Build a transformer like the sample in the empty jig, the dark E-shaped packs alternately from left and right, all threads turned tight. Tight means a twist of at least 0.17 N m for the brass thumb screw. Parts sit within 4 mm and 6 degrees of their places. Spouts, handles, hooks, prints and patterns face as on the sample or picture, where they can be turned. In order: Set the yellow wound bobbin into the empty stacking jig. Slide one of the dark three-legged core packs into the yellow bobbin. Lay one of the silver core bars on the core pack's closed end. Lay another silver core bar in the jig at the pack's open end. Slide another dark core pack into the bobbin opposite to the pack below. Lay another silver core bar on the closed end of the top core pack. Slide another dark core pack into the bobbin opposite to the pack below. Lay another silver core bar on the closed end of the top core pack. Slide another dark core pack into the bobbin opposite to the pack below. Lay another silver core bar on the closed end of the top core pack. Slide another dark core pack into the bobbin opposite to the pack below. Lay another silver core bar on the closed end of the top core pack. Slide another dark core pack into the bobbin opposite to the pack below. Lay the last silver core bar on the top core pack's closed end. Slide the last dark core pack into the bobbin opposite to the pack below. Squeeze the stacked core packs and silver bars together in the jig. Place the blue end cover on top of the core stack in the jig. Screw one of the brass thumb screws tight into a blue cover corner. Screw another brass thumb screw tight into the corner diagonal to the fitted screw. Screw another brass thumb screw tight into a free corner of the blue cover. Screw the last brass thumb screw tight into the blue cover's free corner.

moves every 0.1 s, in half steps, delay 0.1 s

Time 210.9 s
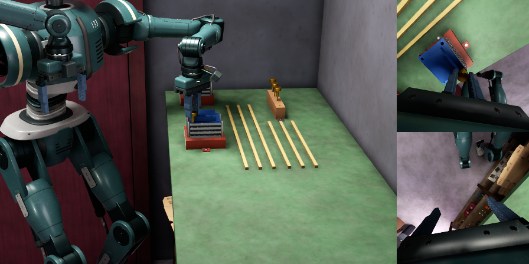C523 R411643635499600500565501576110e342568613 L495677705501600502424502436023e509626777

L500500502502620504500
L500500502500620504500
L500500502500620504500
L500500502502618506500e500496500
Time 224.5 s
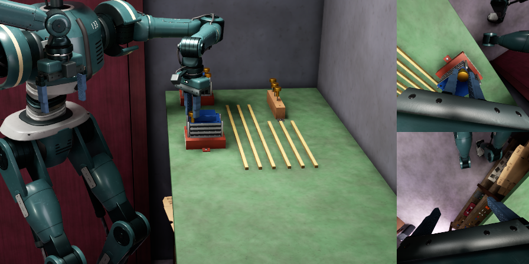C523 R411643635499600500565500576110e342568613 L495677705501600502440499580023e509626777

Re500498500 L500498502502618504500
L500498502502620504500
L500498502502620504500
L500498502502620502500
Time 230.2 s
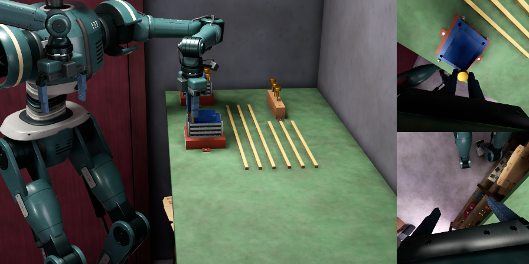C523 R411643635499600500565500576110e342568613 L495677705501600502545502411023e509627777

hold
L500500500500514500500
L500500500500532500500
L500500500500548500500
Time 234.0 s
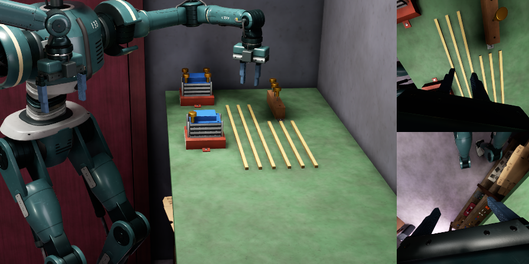C523 R411643635499600500565500576110e342568613 L544667754499600500594501465037e492619808

L575500573500442498500
L571506569502444498500
L567514565502446498500
L557526555500454498500
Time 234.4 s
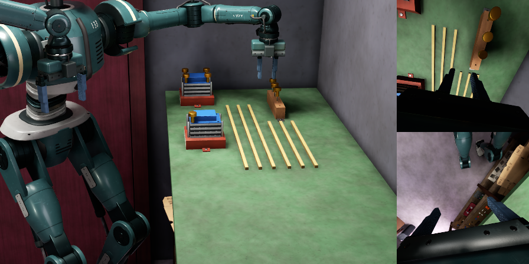C523 R411643635499600500565500576110e342568613 L559667770500600500600500507037e494620806

L545536541500466498500
L528538526502478500500
L512530510
L502520502
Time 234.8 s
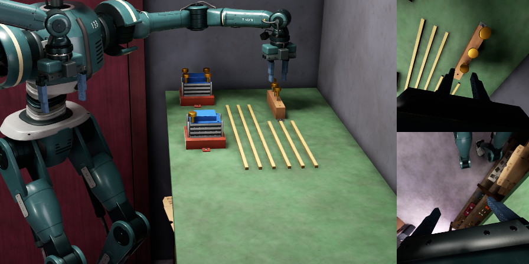C523 R411643635499600500565500576110e342568613 L569673779500600500594500534037e497622802

hold
L500502500
hold
hold
L500510498498500500500
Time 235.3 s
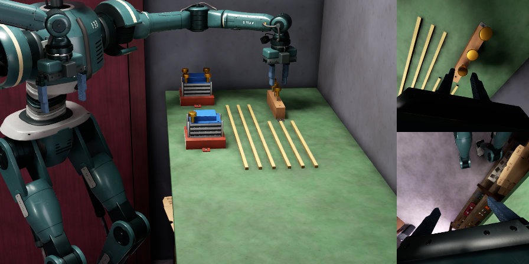C523 R411643635499600500565500576110e342568613 L569676779500600501594500534037e497622801

L500518498
L500522498498500500500
L500518498
L502516500e500494502
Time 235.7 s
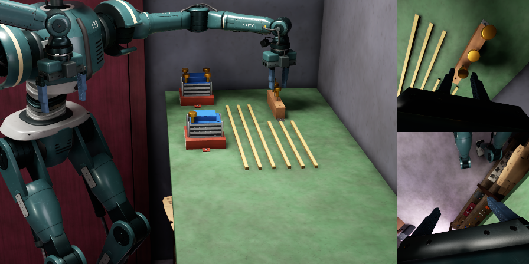C523 R411643635499600500565500576110e342568613 L569680779500600499594500534037e497623801

L500516500
hold
hold
L500500500
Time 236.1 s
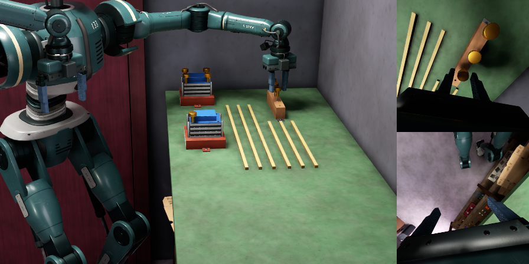C523 R411643635499600500565500576110e342568613 L569682779500600499594500534037e498622801

L500500500500500500474
hold
hold
hold
hold
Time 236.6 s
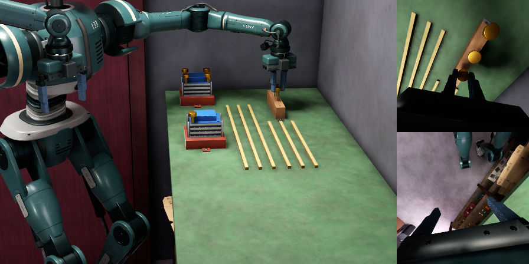C523 R411643635499600500565500576110e342568613 L569682779500600499594500534023e498622801

hold
L500492500
L500478500
L500456500
L500438500
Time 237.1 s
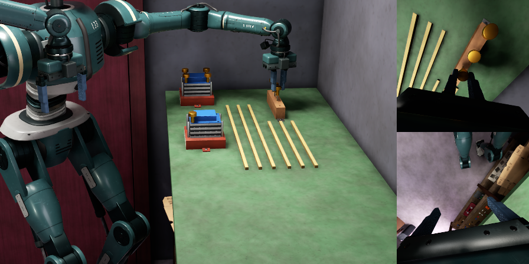C523 R411643635499600500565500576110e342568613 L569680779500600499594500534023e497622801

L500424500
L500416500
L494412494500502500500
L482410482500506500500
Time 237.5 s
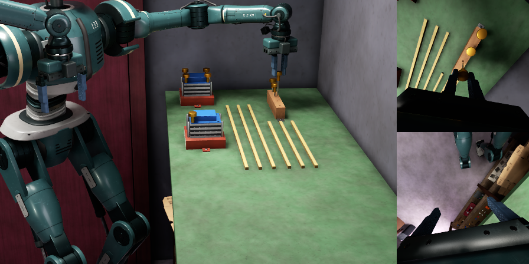C523 R411643635499600500565500576110e342568613 L569665779500600499594500534023e498620801

L468414466502510500500
L451420453502514500500
L439432441500518500500
L433450435498520500500
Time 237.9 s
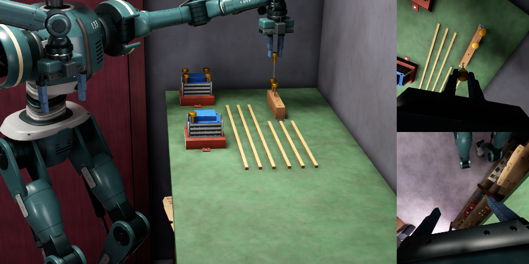C523 R411643635499600500565501576110e342568613 L563647772501600500596499528023e498617801

L431468429500522502500
L429486427500522502500
L427498427500522502500
L427502429498522502500
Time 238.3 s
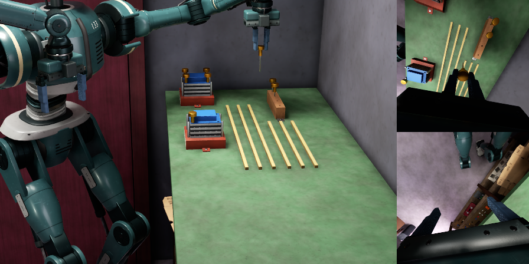C523 R411643635499600500565501576110e342568613 L548639758501600500599499513023e497617802

L429502427498522502500
L429502425500522502500
L427510427500522502500
L427522429500522502500e510498484
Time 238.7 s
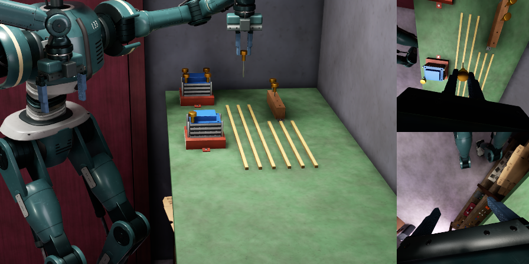C523 R411643635499600500565501576110e342568613 L534639743501600500600499497023e498617801

L431540431498522502500e512498482
L435556433498520502500
L445566445500516500500
L459568459500512500500
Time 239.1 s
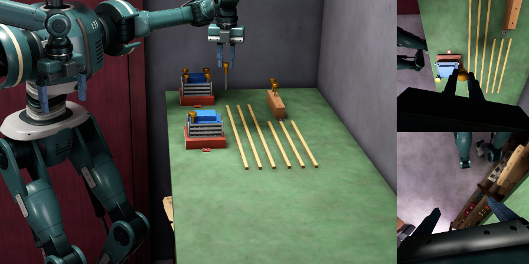C523 R411643635499600500565500576110e342568613 L519647729501600500598499482023e501617797

L474560472498508502500
L488546488
L498528498
hold
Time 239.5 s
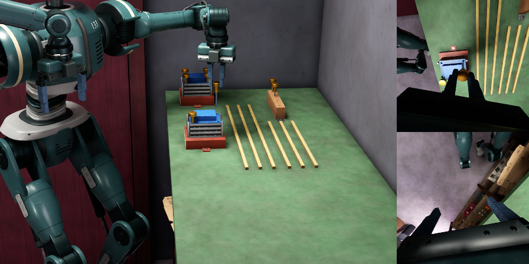C523 R411643635499600500565500576110e342568613 L513660722500600500597500476023e502620795

hold
hold
L500502500502500498500
L502506498
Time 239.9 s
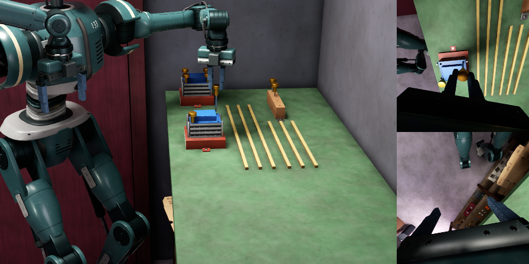C523 R411643635499600500565500576110e342568613 L513661722500600499597500476023e502620795

L500510498504500500500
L500512500
L500512500
L500510500
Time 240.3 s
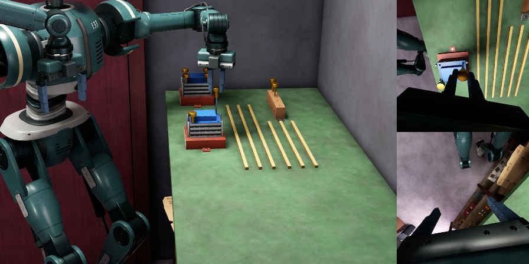C523 R411643635499600500565500576110e342568613 L513663722501600502597500476023e502621794

L500510500
L500510500
L500512500
L500512500
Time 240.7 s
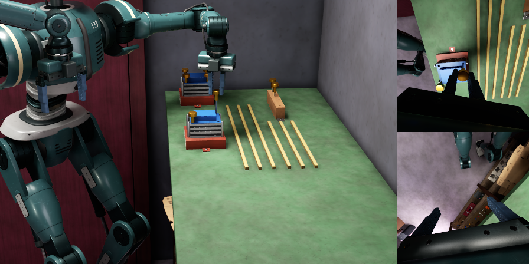C523 R411643635499600500565500576110e342568613 L513665722501600501597500476023e502621795

L500512500
L500510500
L500510500
L500510500
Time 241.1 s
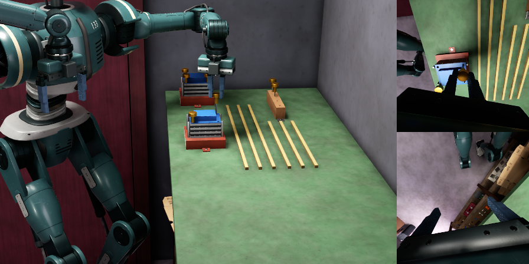C523 R411643635499600500565500576110e342568613 L513668722501600502597500476023e502622795

L500512500
L500512500
L500510500
L500510500
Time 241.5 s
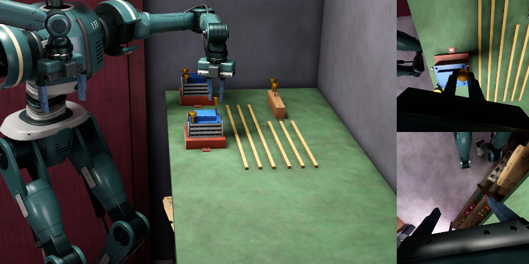C523 R411643635499600500565500576110e342568613 L513670722501600502597500476023e502622795

L500510500
L500510500
L500510500
L500512500
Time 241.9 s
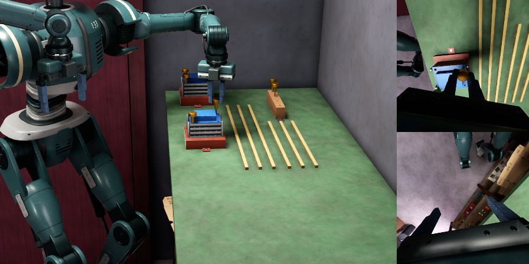C523 R411643635499600500565500576110e342568613 L513673722501600502597500476023e502623795

L500512500
L500512500
L500510500
L500510500
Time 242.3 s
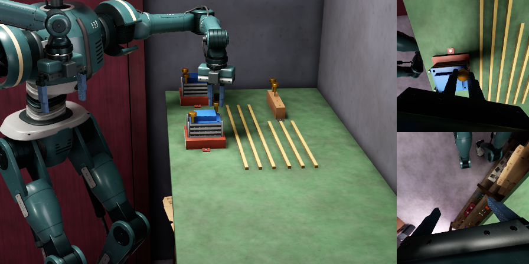C523 R411643635499600500565500576110e342568613 L513675722501600502597500476023e502623795

L500510500
hold
L500502500
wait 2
L500502500500534500500
